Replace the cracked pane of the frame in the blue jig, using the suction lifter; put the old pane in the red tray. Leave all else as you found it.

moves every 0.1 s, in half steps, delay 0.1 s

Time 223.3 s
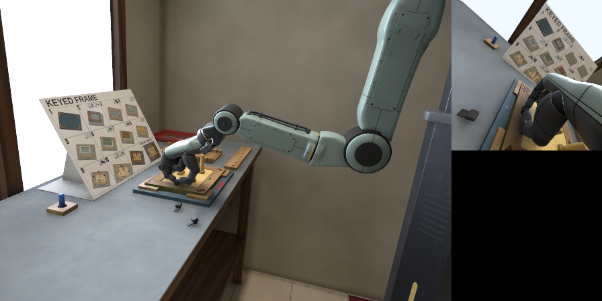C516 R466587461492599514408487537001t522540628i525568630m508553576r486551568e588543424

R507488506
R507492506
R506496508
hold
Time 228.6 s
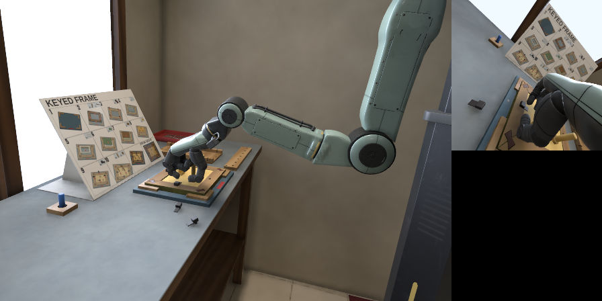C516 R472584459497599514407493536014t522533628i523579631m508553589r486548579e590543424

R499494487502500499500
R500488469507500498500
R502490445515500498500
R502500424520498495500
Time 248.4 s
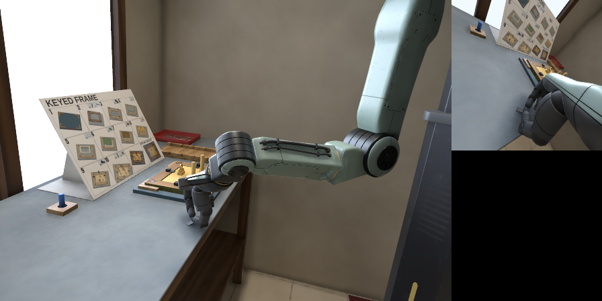C516 R484594418497599510458490590002t522540628i525568630m508553588r486548578e589543419

R501498502t501506498i501494498m500500496r500500497
R501488502m500500496r500500497
R503474503m500500496r500500497
R505458505499502502500m500500496r500501497
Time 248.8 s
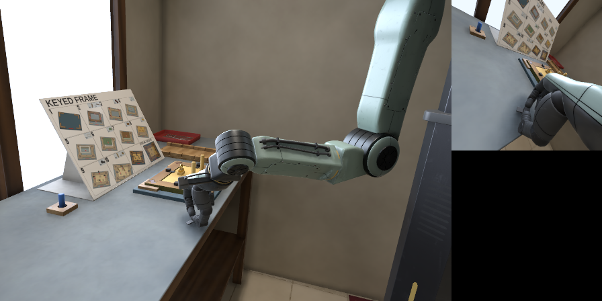C516 R484592418497599510458490590002t522540628i525568631m508553582r487548573e588543419

R508454525499510504500m500500496r500501497
R515456554500520508500
R520470574499528510500m500501497r500501497
R522488582499534512500
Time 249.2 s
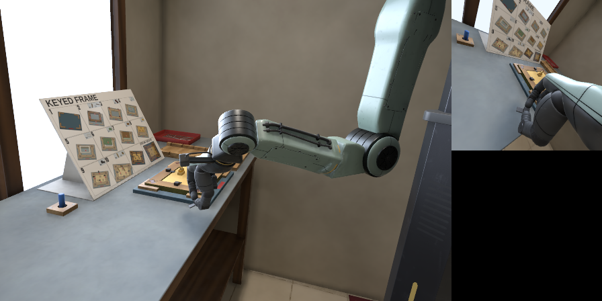C516 R485581426493599510468489594002t522540628i525568631m508553578r486549570e590543420

R523500587500534515500
R523504587500534515500r500502499
R523504585501534513500
R523504585501534513500
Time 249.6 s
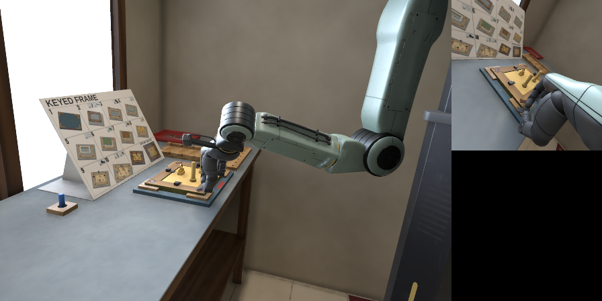C516 R489580444486598510494489599002t522540628i525568631m508554576r486551568e593543422

R523504587500534515500
R523504587500534515500
R523506585501534513500
R522512580501532513500
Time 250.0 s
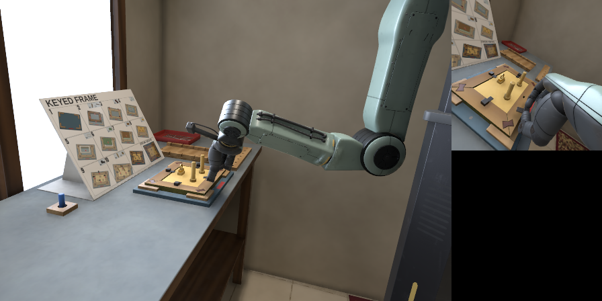C516 R493580460479597513517490598002t522540628i525568631m508554576r486552567e594543422

R516518564501526511500
R510522540500516506500
R507520519501508502500
R504514507
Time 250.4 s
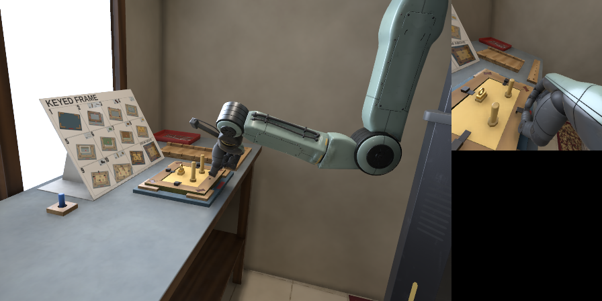C516 R496583474475595517536493593002t522540628i525568631m508554576r486552567e592543423

hold
R502504501
hold
hold
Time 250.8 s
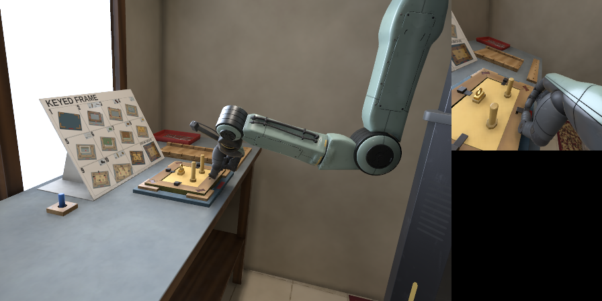C516 R496585475475595518537492593002t522540628i525568631m508554576r486552567e592543423

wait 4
R503504503
hold
R503502503
hold
hold
R484504506501504498500
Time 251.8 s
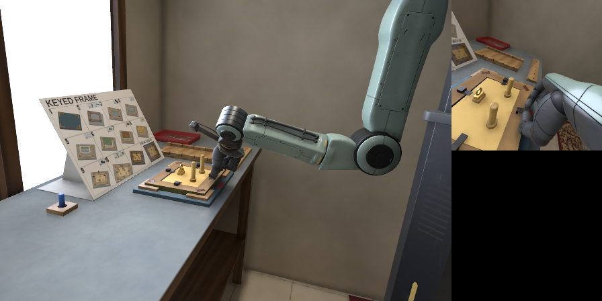C516 R496585475475595518537492593002t522540628i525568631m508554576r486552567e592543423

R470506511502508499500
R477506508
R493508504500502500500
R503508503
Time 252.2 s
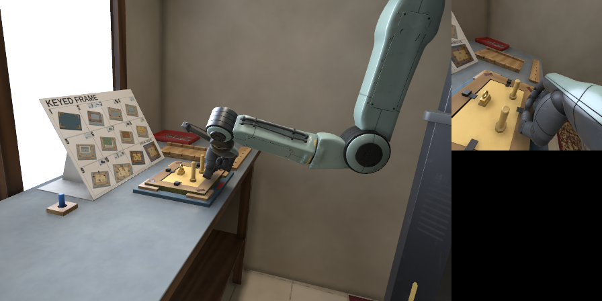C516 R491586476477595520540491591002t522540628i525568631m508554576r486552567e586543424

R507506504
R505506503
R503508503
R501508502
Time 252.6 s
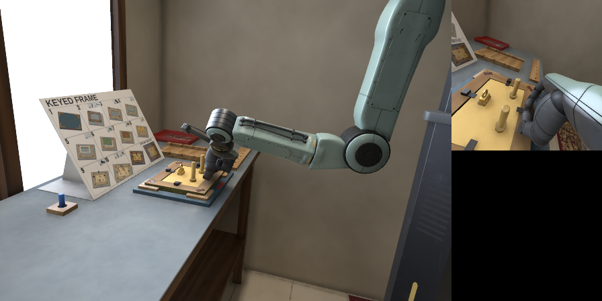C516 R492587476477595520541491591002t522540628i525568631m508554576r486552567e586543424

R502508501
R504506501
hold
hold
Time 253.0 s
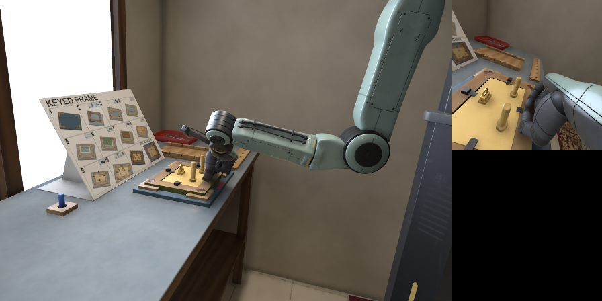C516 R491588476477595520541491591002t522540628i525568631m508554576r486552567e586543424

hold
Rt500503499i500497498
Rt501500500i500499500
Rt500499500i500501500
hold
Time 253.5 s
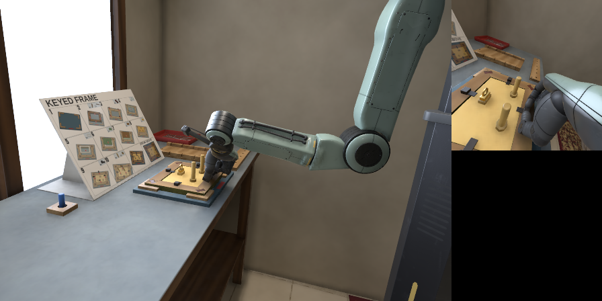C516 R491588476477595520541491591003t523539629i524568631m508554576r486552567e586543424

Rt500499500i500501500
Rt500499500i500502500
Rt500495500i500506500m500500501r500500501
Rt500492501i499510499m500499506r500498505
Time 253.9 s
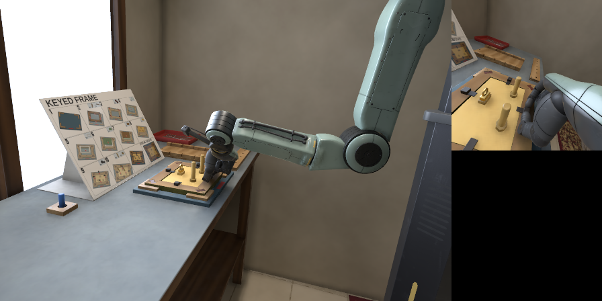C516 R491588476477595520541491591006t522538629i524571631m508554576r486552567e586543424

Rt500495500i499507500m500500507r500499506
Rt500499500m500500507r500499506
R501498502t500502499m500500507r500499506
R501490502t500502500m500499506r500498505
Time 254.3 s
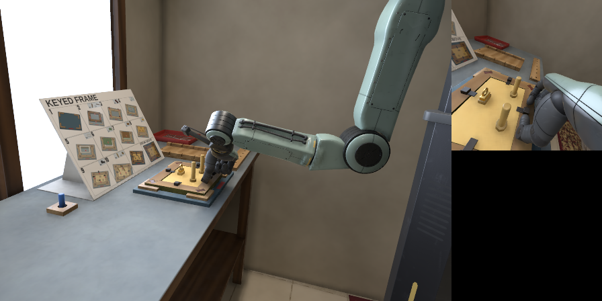C516 R491588476477595520541491591015t522532629i523579631m508553584r486550574e586543424

R496488493498498501500r500498504
R486494476496492501500r500499502
R484504473498490501500
R493514486
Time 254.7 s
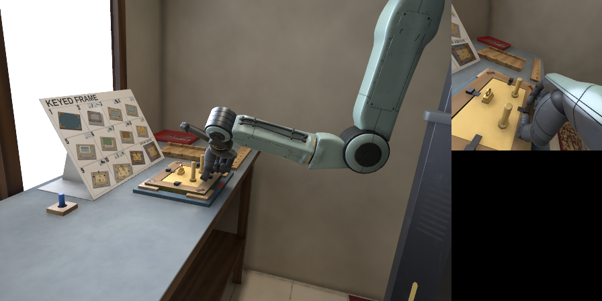C516 R489586473476595518537492593013t522534629i523579631m508552589r487548579e586543423

R501522498
R502530501498500501500
R504532499
R502530499i499501503
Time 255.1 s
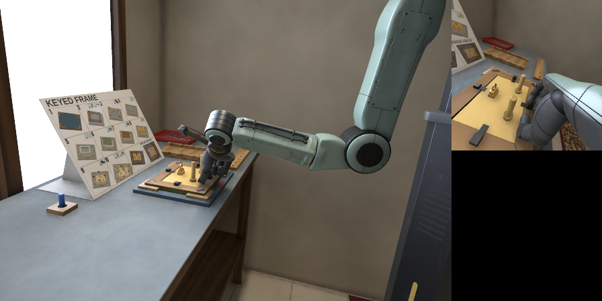C516 R488588472474595518536492593013t522534629i524579628m508552589r487548579e586542423

R502514499i498501504
R503486497i498502506
R502476499
R502482501
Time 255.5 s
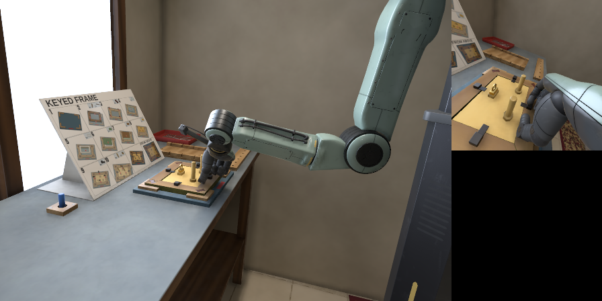C516 R488586472475595517536493593013t522534629i523580632m508552589r487548579e586543423

Ri500499499
Ri501499498
hold
R503494503t500497500i500502499
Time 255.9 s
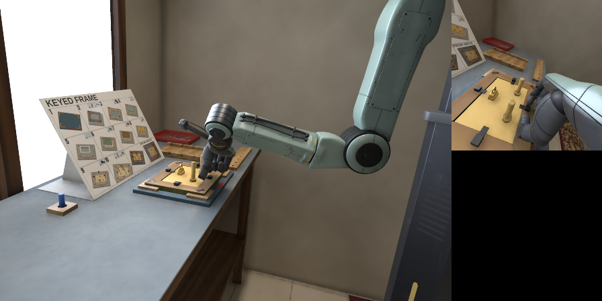C516 R488584472474595517536493593013t522534629i523580631m508552589r487548579e586543423

R503474503t500494500i499506499
R507448504t500491502i499509500
R510424509t500493500
R513412512
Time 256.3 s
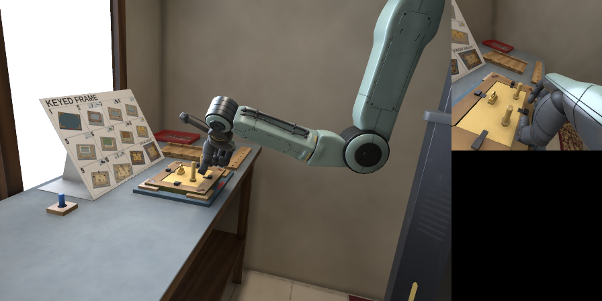C516 R489575472474595517536493593024t522526630i522587630m508552589r487548579e585542424

R515412514
R515428514
R513452512
R508474508
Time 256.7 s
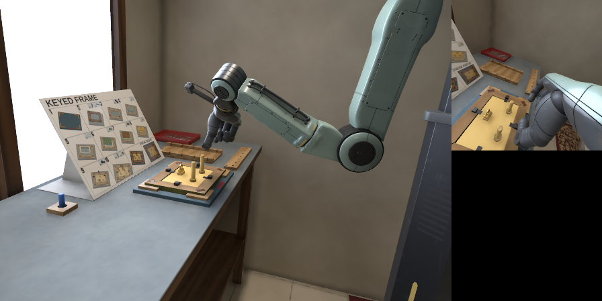C516 R492558474474595517536493593028t522524629i522589631m508552589r487548579e582542425

R505488505
hold
R503502503
hold
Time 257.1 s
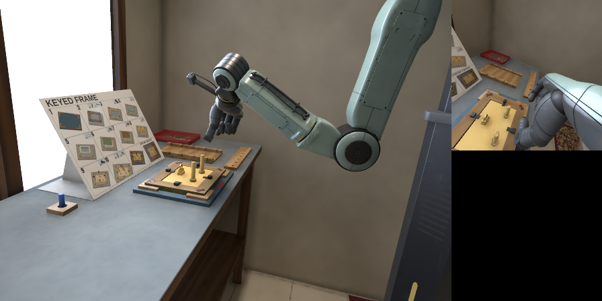C516 R492555475474595517536493593028t522524629i522589631m508552589r487548579e581542425

hold
hold
hold
hold
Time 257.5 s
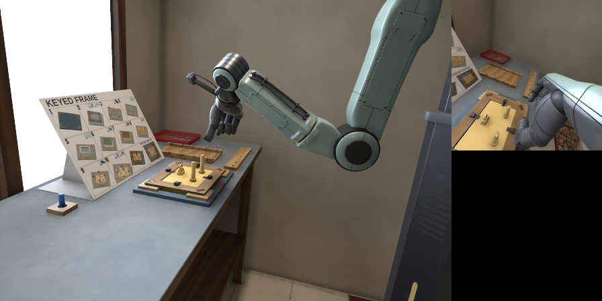C516 R492555475474595517536493593028t522524629i522589631m508552589r487548579e581542425

hold
hold
hold
hold
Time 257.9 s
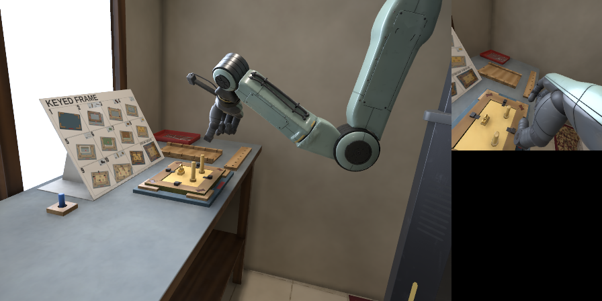C516 R492555475474595517536493593028t522524629i522589631m508552589r487548579e581542425

done
